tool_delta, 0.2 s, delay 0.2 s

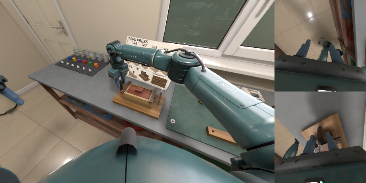R -101 376 429, 0 100 0, 62 0 78, 34. L -452 261 183, 1 100 0, 87 0 50, 60. Base. Camera 479, 0 72 69, 100 0 0

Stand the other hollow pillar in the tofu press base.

R497502447500500500500 L500500500 B500500500
